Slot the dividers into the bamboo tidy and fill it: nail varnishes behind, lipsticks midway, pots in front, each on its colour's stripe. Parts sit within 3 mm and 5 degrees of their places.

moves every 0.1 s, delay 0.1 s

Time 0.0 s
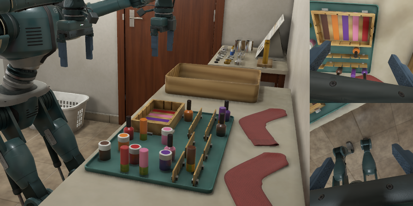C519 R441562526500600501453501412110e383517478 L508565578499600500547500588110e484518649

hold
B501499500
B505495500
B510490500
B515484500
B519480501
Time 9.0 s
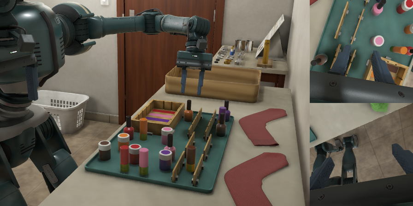C519 R428562425500600501454501411110e363530394 L530586526489593464402496519040e498540611

L513506542517506493500e497503506
L510504537515505495500e497502505
L508502531512504496500e498501504
L506501524510502497500e498501503
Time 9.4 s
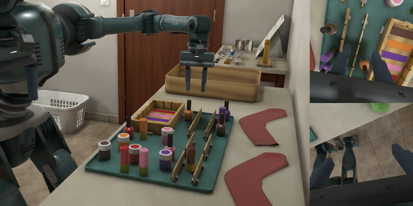C519 R428562425500600501454501411110e363530394 L536589546498600491404500529040e496541614

L504500517507501498500
L503500510505501499500
L501500505
hold
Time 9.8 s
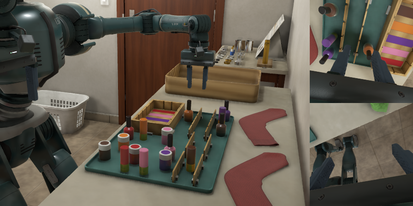C519 R428562425500600501454501411110e363531394 L537589553500600500405500531040e495541615

hold
L500505499
L500512498500500501476
L501525497
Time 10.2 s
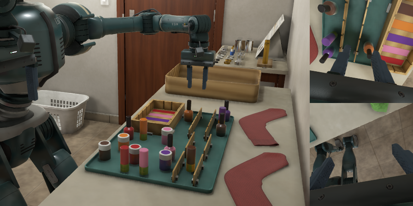C519 R428562425500600501454501411110e363531394 L537591553500600500405500531040e495542614

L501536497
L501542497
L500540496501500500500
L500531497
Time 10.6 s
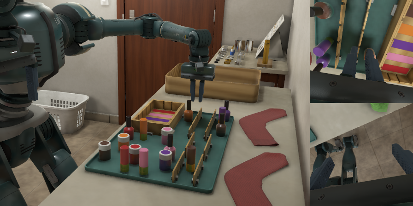C519 R428562425500600501454501411110e363531394 L538603551499600500405499531016e496545613

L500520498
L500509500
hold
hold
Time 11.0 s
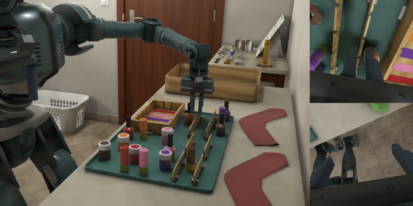C519 R428562425500600501454501411110e363531394 L537613551499600501405499531016e497548612

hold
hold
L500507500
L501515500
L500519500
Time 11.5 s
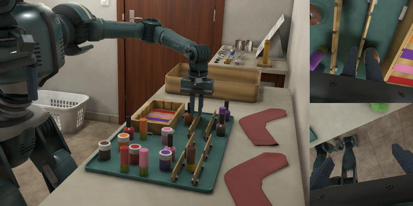C519 R428562425500600501454501411110e363531394 L538616551499600501405499531016e497549612

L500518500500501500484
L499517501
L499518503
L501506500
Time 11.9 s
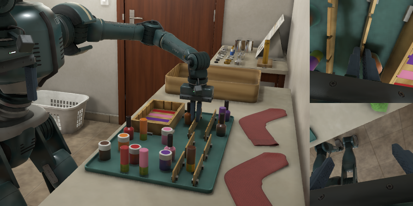C519 R428562425500600501454501411110e363531394 L538621551499600501405498532004e497551611

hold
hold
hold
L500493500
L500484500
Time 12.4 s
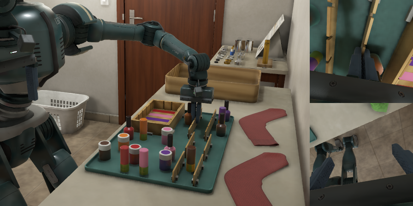C519 R428562425500600501454501411110e363531394 L537621551499600501405499531004e497551611

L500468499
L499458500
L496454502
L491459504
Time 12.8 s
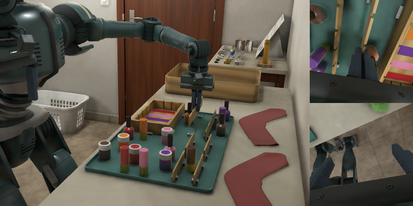C519 R428562425500600501454501411110e363531394 L537605551499600501405499532004e496546613

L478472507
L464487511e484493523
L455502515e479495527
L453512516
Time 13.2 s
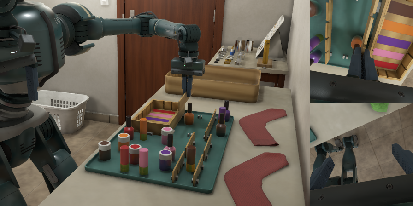C519 R428562425500600501454501411110e363531394 L526598554500600501405500532004e492544619

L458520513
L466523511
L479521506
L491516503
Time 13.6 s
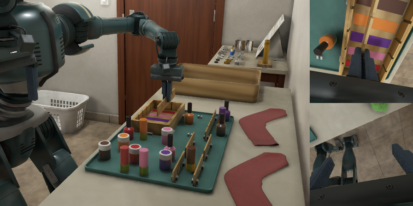C519 R428562425500600501454501411110e363530394 L510605560499600501405499532004e484544628

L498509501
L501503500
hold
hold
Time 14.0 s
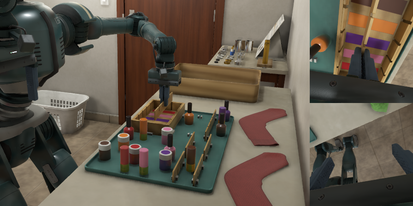C519 R428562425500600501454501411110e363530394 L509609560499600501405499531004e483545629

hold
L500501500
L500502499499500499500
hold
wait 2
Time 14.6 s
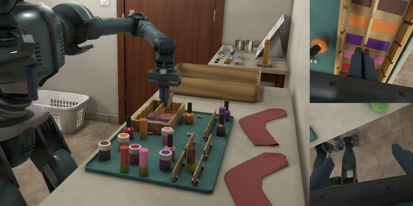C519 R428562425500600501454501411110e363530394 L509609560500600500405500532004e482545629

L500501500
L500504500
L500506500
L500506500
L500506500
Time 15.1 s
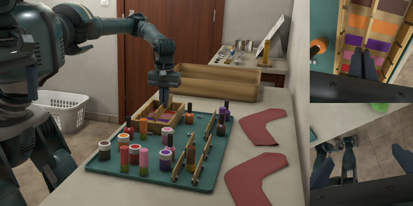C519 R428562425500600501454501411110e363530394 L509611560500600500405500531004e483545629

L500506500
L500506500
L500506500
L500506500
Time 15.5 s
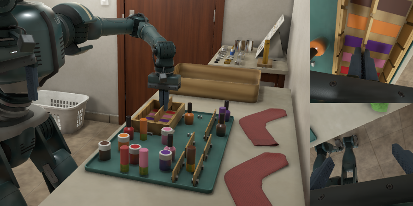C519 R428562425500600501454501411110e363530394 L509613560500600500405500531004e483546629

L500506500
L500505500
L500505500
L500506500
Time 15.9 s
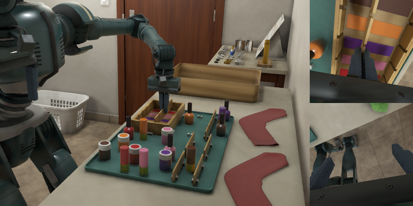C519 R428562425500600501454501411110e363530394 L509615560500600500405500531004e483546629

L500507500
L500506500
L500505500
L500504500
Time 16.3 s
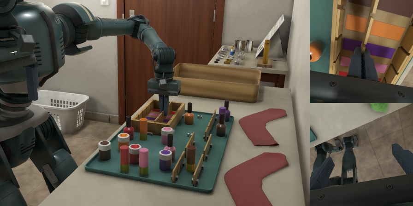C519 R428562425500600501454501411110e363530394 L509618560500600500405500531004e483547628

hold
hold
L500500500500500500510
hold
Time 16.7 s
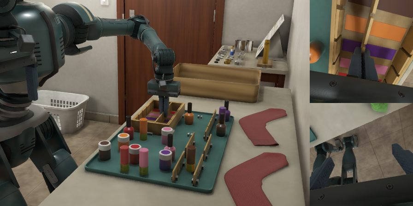C519 R428562425500600501454501411110e363530394 L509619560500600500405500531004e483547628

hold
hold
hold
hold
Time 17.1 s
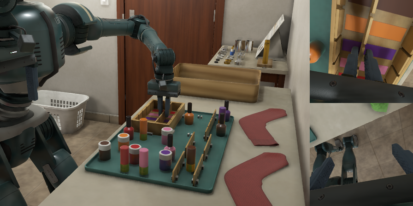C519 R428562425500600501454501411110e363530394 L509619560500600500405500531014e483547628

hold
L500493500
L500486500
L502480499
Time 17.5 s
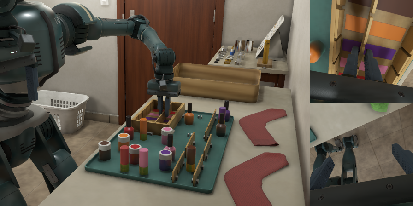C519 R428562425500600501454501411110e363530394 L509617560500600500405500531014e483546629

L505479499500500500503
L516482495
L529489491
L541495487501500501500
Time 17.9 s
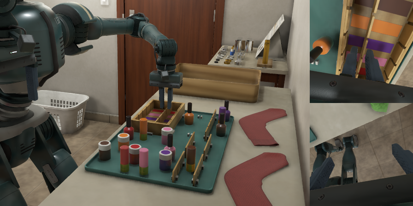C519 R428562425500600501454501411110e363530394 L514609558500600500405500531017e486546626

L548499485e525500472
L550502484
L550504484
L548506485500500500500
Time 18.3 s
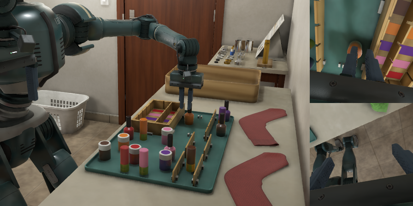C519 R428562425500600501454501411110e363531394 L533609552499600501405499531017e496547613

L544507486
L532507490
L520507494
L509505498
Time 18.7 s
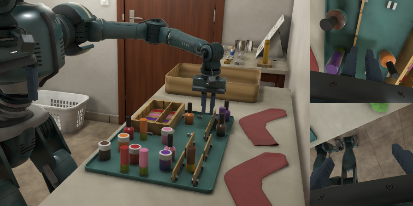C519 R428562425500600501454501411110e363531394 L549612547498600501405498531017e502549602

hold
L500500500
hold
L500500500
hold
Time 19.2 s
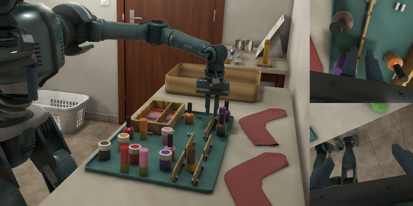C519 R428562425500600501454501411110e363531394 L551613547499600501405499531017e502549602

hold
L500508500
L500515500
L500519499
L501517499500500500484
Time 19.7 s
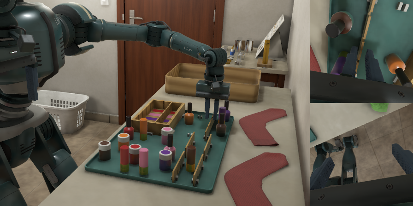C519 R428562425500600501454501411110e363531394 L551617547499600501405499531017e502550602

L500513500
L500507501
L500502500
hold
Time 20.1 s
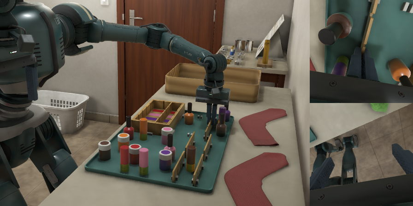C519 R428562425500600501454501411110e363531394 L551621546499600501405499531004e502552601

hold
L500494500
L500485500
L499468500
L496457502
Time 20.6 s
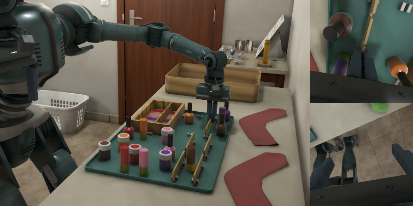C519 R428562425500600501454501411110e363531394 L551615546499600501405499531003e502550602

L485456505
L472462509
L459473513
L451484516
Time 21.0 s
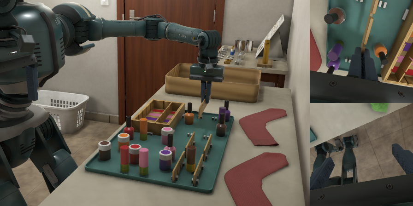C519 R428562425500600501454501411110e363531394 L540599550500600501405499531003e497544611

L447494517e476494536
L446501517
L446507516
L447512516
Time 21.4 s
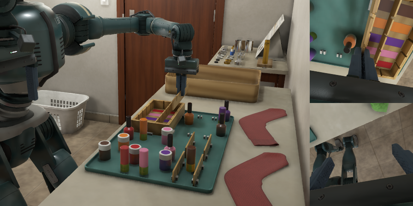C519 R428562425500600501454501411110e363531394 L518598557500600501405499531003e487543625

L453517515
L460522513
L476522507
L490518503
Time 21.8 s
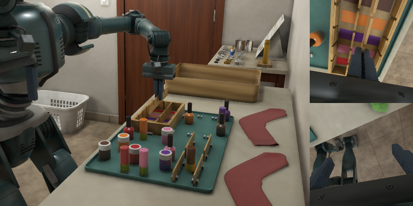C519 R428562425500600501454501411110e363531394 L503605562499600501405499531003e480543632

L498510500
hold
hold
hold
hold
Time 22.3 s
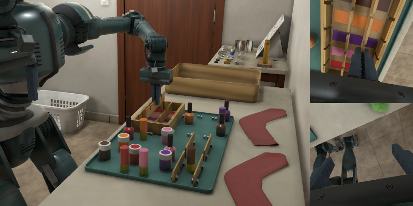C519 R428562425500600501454501411110e363531394 L501608562499600501405498531003e479544632

L500501500
L499502501
hold
L500501500499500499500
hold
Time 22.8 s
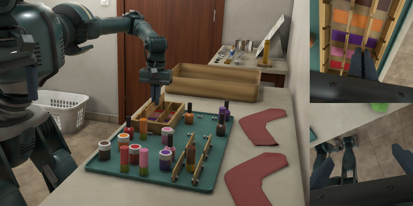C519 R428562425500600501454501411110e363531394 L501609562499600501405499531003e478544633

L500500500500500500500
hold
hold
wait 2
L501500499500500501500
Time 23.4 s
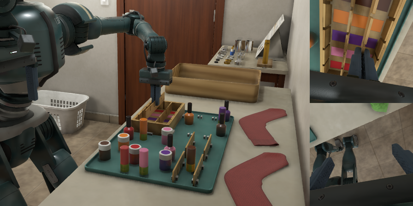C519 R428562425500600501454501411110e363531394 L501609562499600501405499531003e478544633

hold
L501500500500500501500
hold
hold
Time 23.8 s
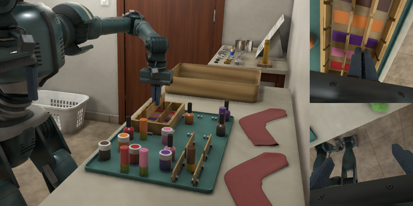C519 R428562425500600501454501411110e363531394 L502609562498600501405498531003e479544632

L500502500
L500505500
L499506500
L500506500
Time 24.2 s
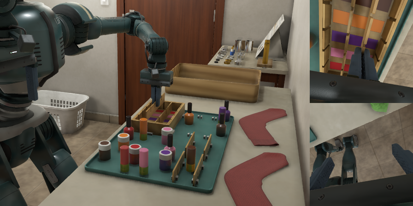C519 R428562425500600501454501411110e363531394 L502610562498600501405498531003e479544632

L500506500
L500506500
L500506500
L500506500
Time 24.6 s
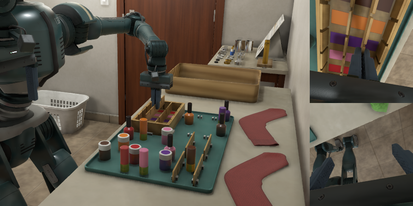C519 R428562425500600501454501411110e363531394 L501613562498600501405498531003e479545632

L500506500
L500506500
L500506500
L500506500
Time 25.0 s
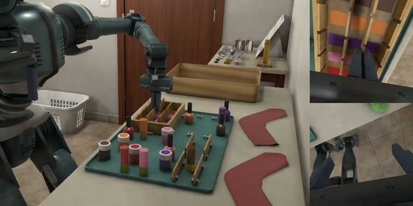C519 R428562425500600501454501411110e363531394 L502615562498600501405498531003e480545632

L500506500
L500506500
L500506500
L500504500
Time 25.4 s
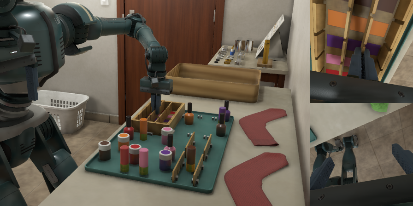C519 R428562425500600501454501411110e363531394 L501618562498600501405498531003e480546631

L500502500
hold
hold
L500500500500500500510
hold
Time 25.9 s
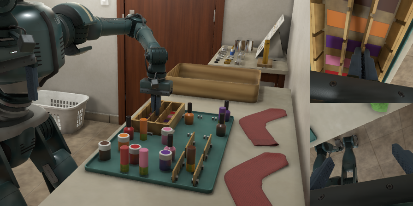C519 R428562425500600501454501411110e363531394 L501618562498600501405498531003e480546631

hold
hold
hold
hold
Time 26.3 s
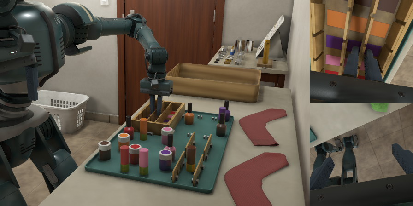C519 R428562425500600501454501411110e363531394 L501618562498600501405498531013e480546631

hold
hold
hold
L500492500
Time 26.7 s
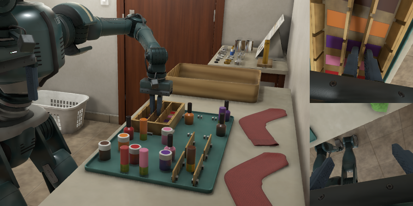C519 R428562425500600501454501411110e363531394 L501618562498600501405498531013e480546631

L500484499
L502479496
L504480491500500500503
L511484477e521499481
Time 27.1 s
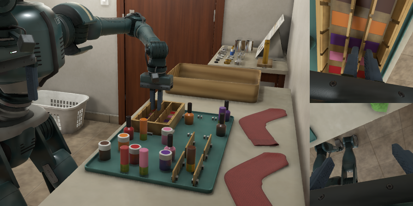C519 R428562425500600501454501411110e363531394 L502612561498600501405498531013e480545632

L517489462e533500468
L522494452
L524497449
L524499447
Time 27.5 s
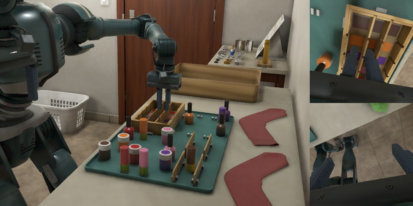C519 R428562425500600501454501411110e363531394 L509608545498600501405498531016e491545620

L524501448
L524503448
L524504448
L523506450
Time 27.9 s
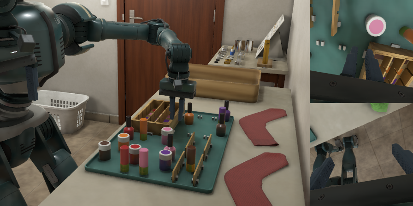C519 R428562425500600501454501411110e363531394 L521609521498600502405497531016e505548593

L522507454
L516509466
L510509479
L505506492
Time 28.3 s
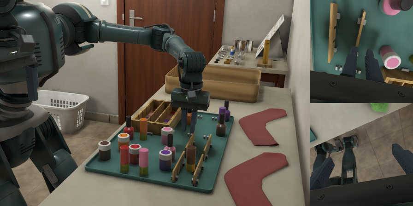C519 R428562424500600501454501411110e363531394 L527612506498600501405498531016e508551577

L502502498
hold
L500500500500500499500
hold
hold
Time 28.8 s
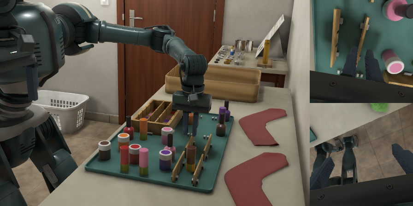C519 R428562425500600501454501411110e363531394 L528613505499600501405498531016e508551576

L501505501
L502511501
L502518501
L500521500500500499484
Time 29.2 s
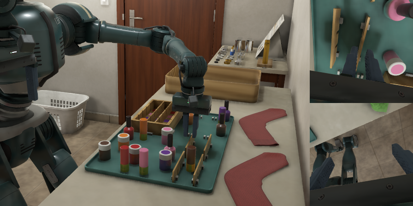C519 R428562425500600501454501411110e363531394 L529616505499600501405499531016e507553576

L500516500
L500509500
hold
hold
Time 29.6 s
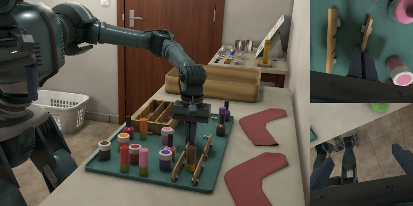C519 R428562425500600501454501411110e363530394 L528621505500600501405500531004e507554576

hold
L500496500
L500487500
L500474500
L499468501500499501500
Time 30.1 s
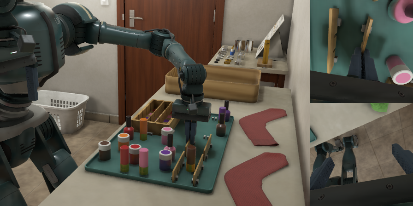C519 R428562425500600501454501411110e363531394 L529617505500600501405500531003e507552577

L498471507500496501500
L497480514500491500500
L495487522500486500500
L493490527500483500500
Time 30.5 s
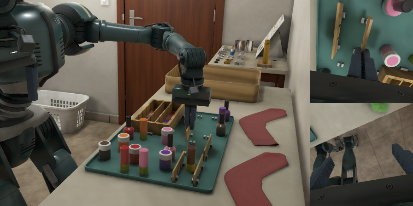C519 R428562425500600501454501411110e363531394 L528607509500600501403500523003e507548582

L492493529500482500500e495492529
L492495530500481500500e493494531
L493496530500481501500
L493497531500481501500
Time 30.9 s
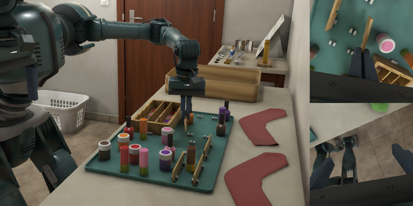C519 R428562425500600501454501411110e363531394 L525604520500600501400500500003e505546592

L492498530500481501500
L492498530500481500500
L492498530501481500500
L493499530501481500500
